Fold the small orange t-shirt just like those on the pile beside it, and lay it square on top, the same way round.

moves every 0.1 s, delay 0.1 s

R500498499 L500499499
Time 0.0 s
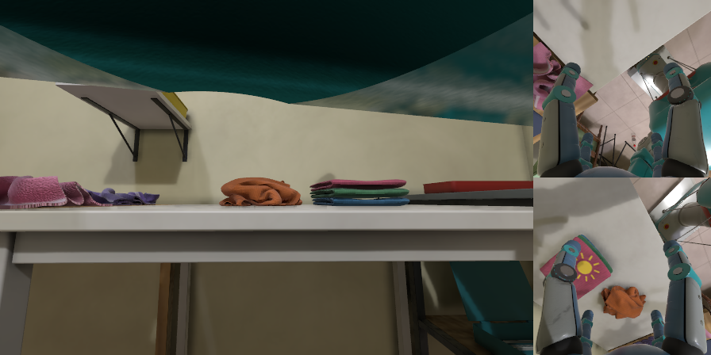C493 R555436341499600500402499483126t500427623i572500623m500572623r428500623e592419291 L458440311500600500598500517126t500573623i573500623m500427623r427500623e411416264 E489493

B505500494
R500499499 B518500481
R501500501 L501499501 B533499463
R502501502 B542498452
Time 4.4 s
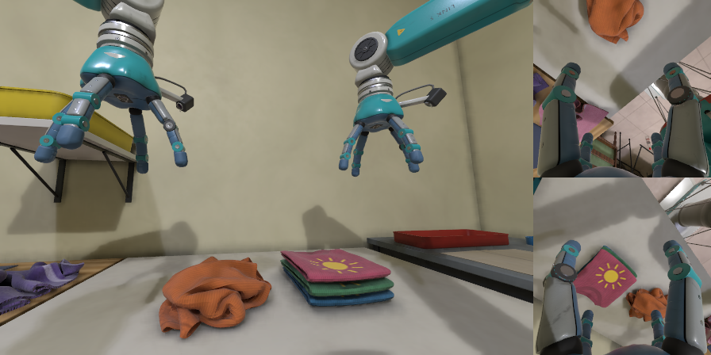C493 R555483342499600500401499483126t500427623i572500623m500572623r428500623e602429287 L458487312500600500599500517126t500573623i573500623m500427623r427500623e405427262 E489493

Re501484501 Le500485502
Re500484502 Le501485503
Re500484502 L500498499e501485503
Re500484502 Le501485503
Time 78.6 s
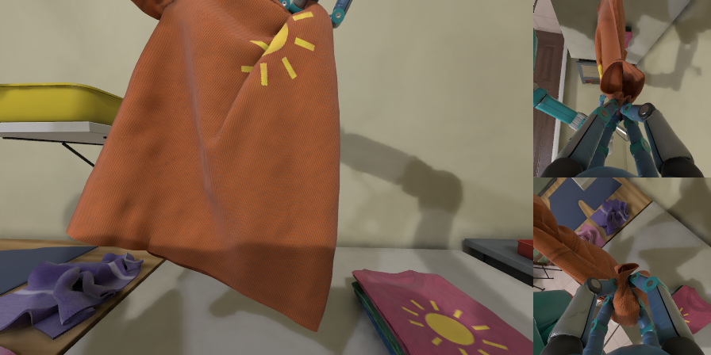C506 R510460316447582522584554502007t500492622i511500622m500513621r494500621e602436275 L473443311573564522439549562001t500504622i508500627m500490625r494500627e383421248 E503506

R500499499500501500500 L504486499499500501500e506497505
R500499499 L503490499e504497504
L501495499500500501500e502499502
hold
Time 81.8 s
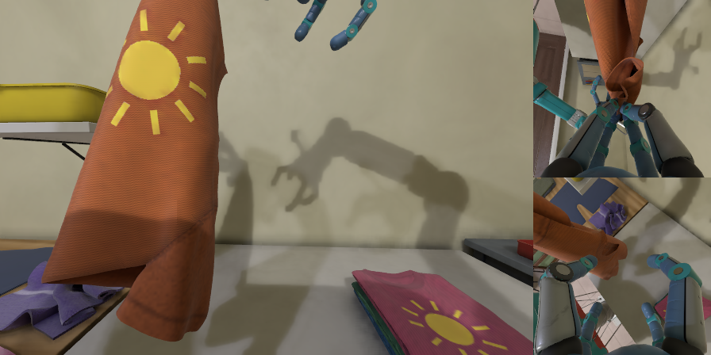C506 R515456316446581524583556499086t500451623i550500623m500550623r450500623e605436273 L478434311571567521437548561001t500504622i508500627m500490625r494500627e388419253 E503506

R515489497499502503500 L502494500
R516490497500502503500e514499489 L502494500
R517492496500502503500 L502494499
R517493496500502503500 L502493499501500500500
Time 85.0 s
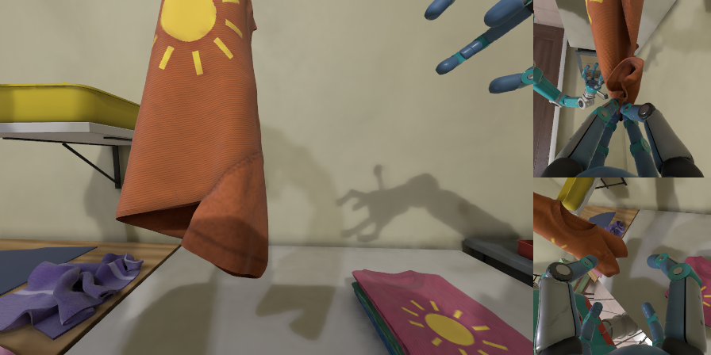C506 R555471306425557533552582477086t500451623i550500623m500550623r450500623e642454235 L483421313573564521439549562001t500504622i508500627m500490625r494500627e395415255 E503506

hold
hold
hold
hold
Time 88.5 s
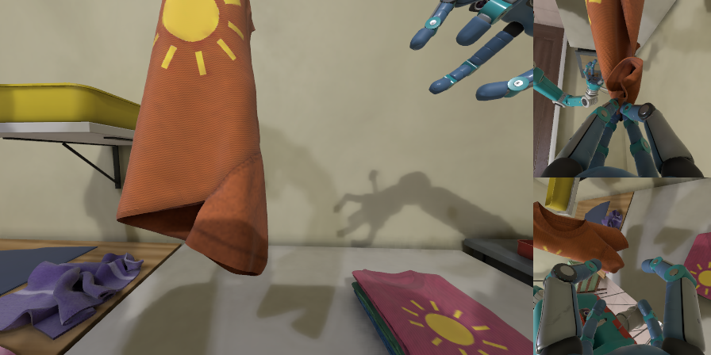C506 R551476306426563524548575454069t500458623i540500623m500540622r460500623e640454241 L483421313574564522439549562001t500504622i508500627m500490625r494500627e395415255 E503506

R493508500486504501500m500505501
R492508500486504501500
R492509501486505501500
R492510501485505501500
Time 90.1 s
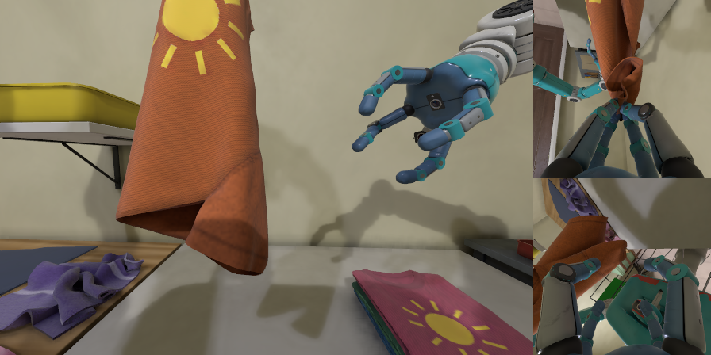C506 R536496308421558482521498402076t500455623i544500623m500545623r455500623e629459265 L483421313573564522439549562001t500504622i508500627m500490625r494500627e395415255 E503506

R491512500482506501500
R491512500482506501500
R491512501482506502500
R491512500482505502500
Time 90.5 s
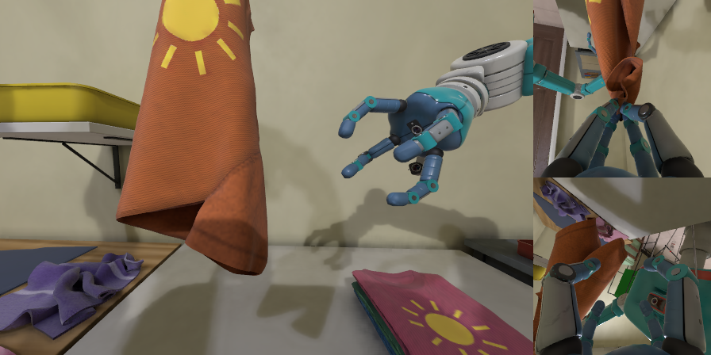C506 R532501308418550474512471405076t500455623i544500623m500545623r455500623e626464270 L483421313573564522439549562001t500504622i508500627m500490625r494500627e395415255 E503506

R491512500483505501500
R491511500483505501500
R491511500483505501500
R492510500484505501500
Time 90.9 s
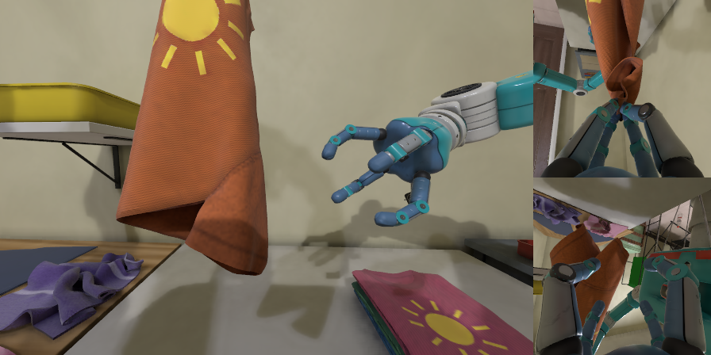C506 R528507309414540468506447416076t500455623i544500623m500545623r455500623e623470274 L483421313573564521439549562001t500504622i508500627m500490625r494500627e395415255 E503506

R492510500485505501500
R492510499485505502500
R493510499485505502500
R493510500486505501500
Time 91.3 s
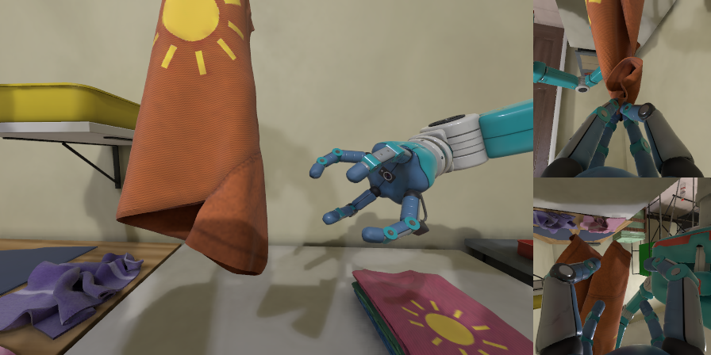C506 R524512309411530466502428430076t500455623i544500623m500545623r455500623e621475277 L483421313574564521439549562001t500504622i508500627m500490625r494500627e395415255 E503506

R493509500487504501500
R493508500487504501500e494508505
R494508499487504501500
R494507499488504501500
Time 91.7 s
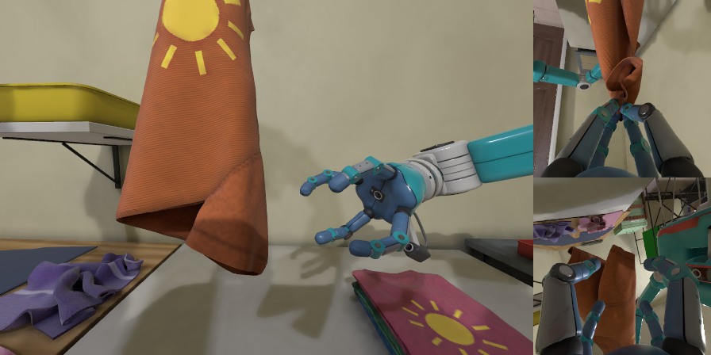C506 R521516309408521467500415447076t500455623i544500623m500545623r455500623e619480279 L483421313573564521439549562001t500504622i508500627m500490625r494500627e395415255 E503506

R494507499489503501500
R495506500490503500500
R495506499491503500500
R495504499492503501500
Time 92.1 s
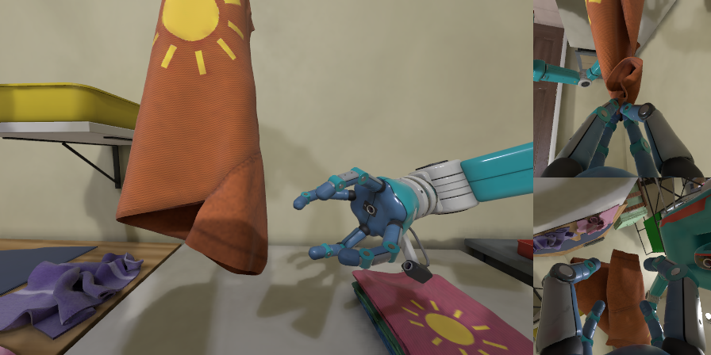C506 R519519310406515468498408462076t500455623i544500623m500545623r455500623e618484280 L483421313574564521439549562001t500504622i508500627m500490625r494500627e395415255 E503506

R497502499495502501500
hold
hold
L500498499500502500500
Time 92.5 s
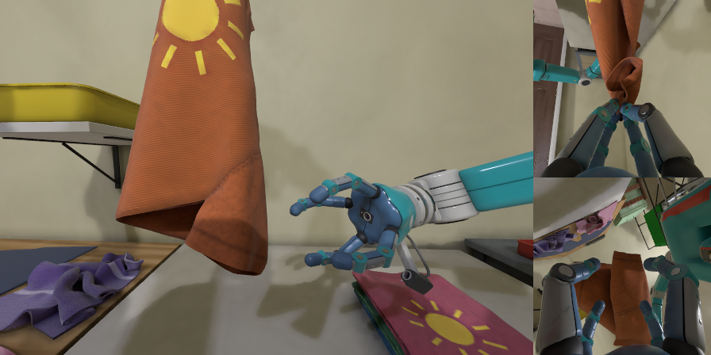C506 R518520310406512469499405468076t500455623i544500623m500545623r455500623e617486280 L483421313574564521439549562001t500504622i508500627m500490625r494500627e395415255 E503506

R500499498 L500498499500505500500
R500499497 L501499499500506500500
R500499496 L501499499501507500500
R500498496 L501498499501507500500
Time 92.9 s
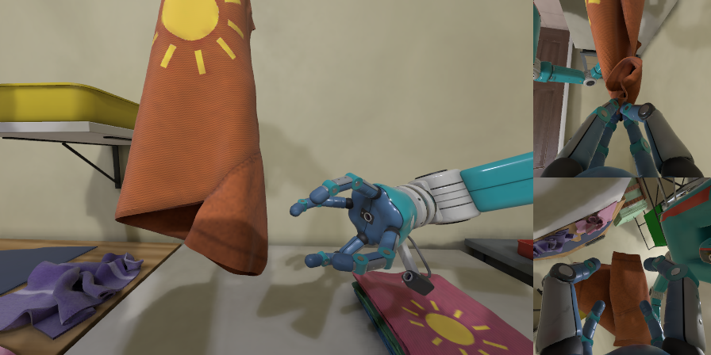C506 R518521309406512469499405467076t500455623i544500623m500545623r455500623e617486280 L483421313575564516443549566001t500504622i508500627m500490625r494500627e396415257 E503506

R499498496 L501498499500508500500
R499498496 L501499500500509500500
R499499496 L502499500500509500500
R499499496 L502499499500509500500
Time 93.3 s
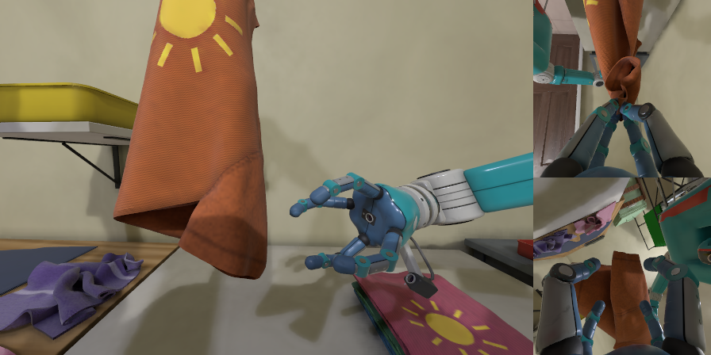C506 R517520307406512469499405467076t500455623i544500623m500545623r455500623e618486280 L484421313576564507452549573001t500504622i508500627m500490625r494500627e397417261 E503506

R499499495 L502498499500509500500
R499498495 L501498499500510500500
R499498495 L502498499500511500500
R499499495 L502498500500511500500
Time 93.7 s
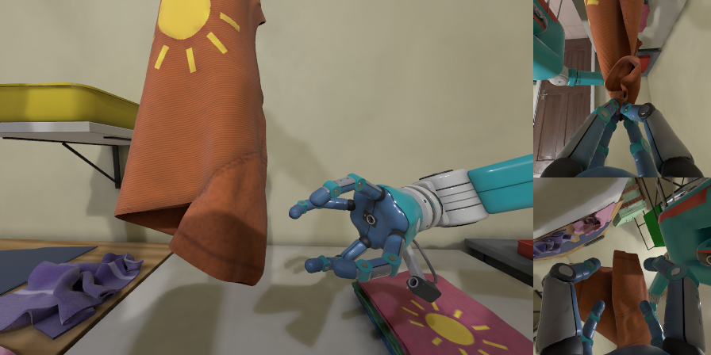C506 R517520306406512469499405467076t500455623i544500623m500545623r455500623e619486279 L484420313576565496463549579000t500504622i508500627m500490625r494500627e400418266 E503506

R499499495 L502499499500510500500
R500498495 L502499499500510500500
R500498495 L502498499500511499500
R499499495 L502498500500511499500e513501509
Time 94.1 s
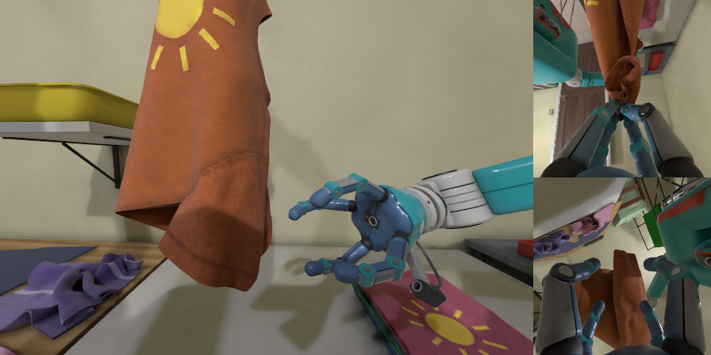C506 R517520304406512469499406467076t500455623i544500623m500545623r455500623e619486279 L485420312575564484476549584000t500504622i508500627m500490625r494500627e404420271 E503506

R499499495 L502499500501510500500
R499499495 L503499498501510501500
R499499495 L502498498500510500500
R499499496 L502499500500509500500
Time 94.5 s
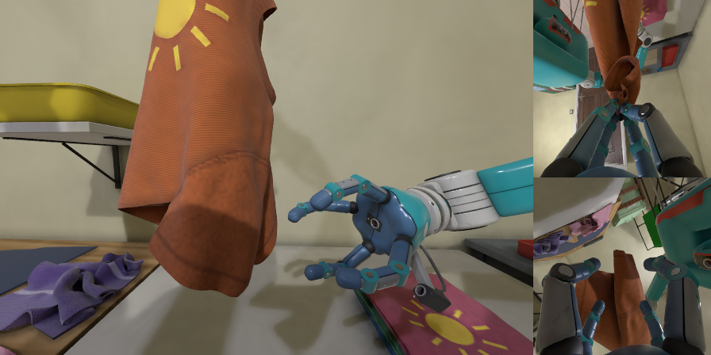C506 R516521302406512469499406467076t500455623i544500623m500545623r455500623e620486278 L486421312571565472489549587000t500504622i508500627m500490625r494500627e410420275 E503506

R500498496 L502499500500509500500
R500498495 L502498499500509500500
R499498496 L502498499500508500500
R499499496 L501499499500507500500
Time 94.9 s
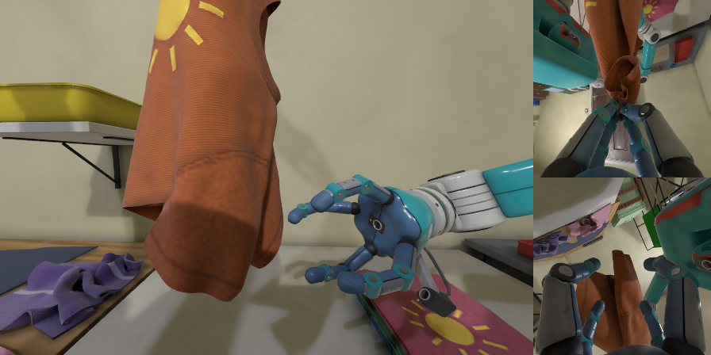C506 R516520301406512469499405467076t500455623i544500623m500545623r455500623e620486278 L487420313567564463501549587000t500504622i508500627m500490625r494500627e416422279 E503506

R499499496 L501499499500507500500
L501498499500506500500
R500498497 L502498498500505500500
L501498498500503500500
